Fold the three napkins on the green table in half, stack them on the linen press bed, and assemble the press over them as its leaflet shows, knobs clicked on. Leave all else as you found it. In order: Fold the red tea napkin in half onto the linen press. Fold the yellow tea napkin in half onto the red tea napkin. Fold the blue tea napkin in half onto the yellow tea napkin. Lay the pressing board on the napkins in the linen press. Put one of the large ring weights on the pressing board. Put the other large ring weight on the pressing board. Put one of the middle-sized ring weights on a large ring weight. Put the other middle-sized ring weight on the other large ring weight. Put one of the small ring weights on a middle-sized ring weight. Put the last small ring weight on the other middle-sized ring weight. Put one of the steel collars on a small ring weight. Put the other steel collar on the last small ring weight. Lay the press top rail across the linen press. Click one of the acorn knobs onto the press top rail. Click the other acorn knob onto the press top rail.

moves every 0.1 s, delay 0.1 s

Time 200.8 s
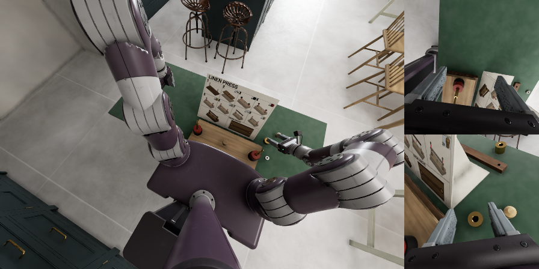C569 R610692320470567568592500540062e614586273 L458641361500600500545500590092e467534313

hold
hold
hold
hold
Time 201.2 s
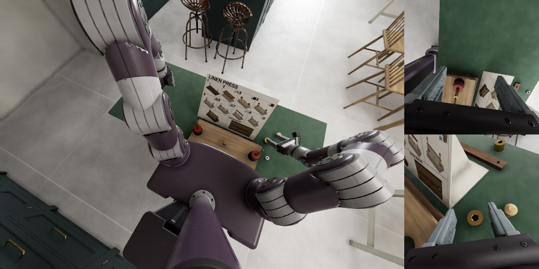C569 R610693320471567568592500539062e614587273 L458641361500600500545500590092e467534313

R499504500
R498509501
R498514503
R499516504500500500500
R498519503
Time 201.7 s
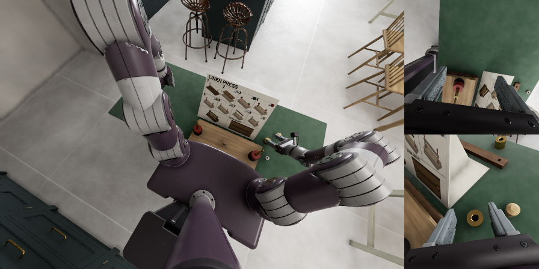C569 R609697321471567568592500539062e614591274 L458641361500600500545500590092e468534313

R498519503500500500497
R498519502
R498517501
R499515501
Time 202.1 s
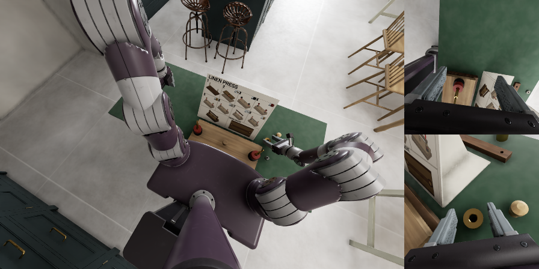C569 R609705323470567568592501540059e615599276 L458641361500600500545500590092e467534313

R499510500
R499505499
R500501499
hold
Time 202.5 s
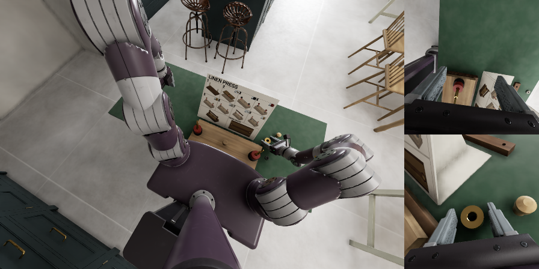C569 R608710323470567568592500540059e615604276 L458641361500600500545500590092e467534313

hold
R499499499500500500460
R499499499500500500460
R499499499500500500461
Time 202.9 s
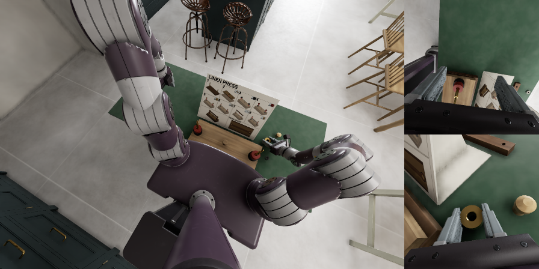C569 R608710323470567568592500540039e615604276 L458641361500600500545500590092e467534313

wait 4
R500499500
R499499500
hold
hold
hold
R500489499
R501479499
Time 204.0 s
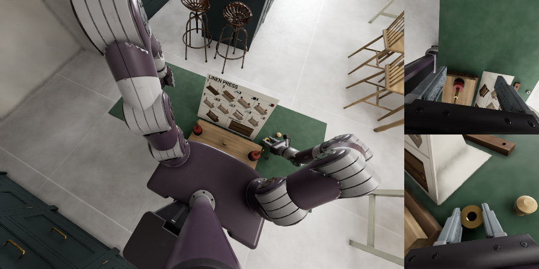C569 R608710323470567568592500540039e615604277 L458641361500600500545500590092e467534313

R501467499
R500461498501499500500
R498458495
R495458492501498500500
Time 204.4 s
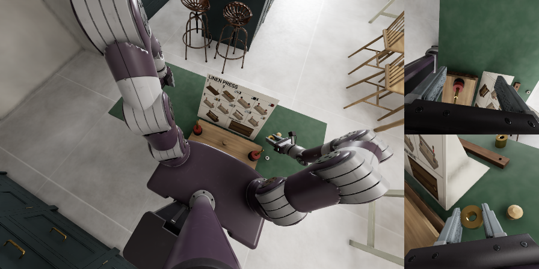C569 R609696322471567568592500540039e613592275 L458641361500600500545500590092e467534313

R491459488500497501500
R488461485500495501500
R486462483500494501500
R485463482501494501500
